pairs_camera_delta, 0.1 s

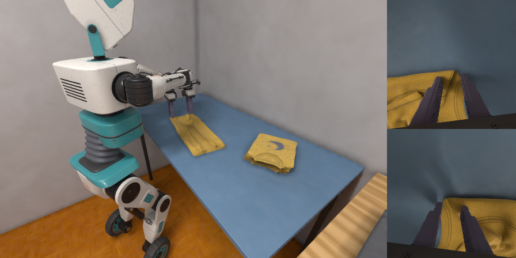R -26 -131 1278, 7 87 49, 36 43 -83, 34. L -154 -99 1233, 4 88 48, -36 -43 83, 34. Base. Camera 555, -4 -87 -50

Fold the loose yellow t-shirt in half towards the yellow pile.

R: position x=+1 y=+7 z=+6 rotation rx=-0.9 ry=-0.3 rz=+0.6 | L: position x=+0 y=+6 z=+5 rotation rx=-0.4 ry=+0.1 rz=-0.2 | base forward=+0 left=+0 turn_left=+0.0
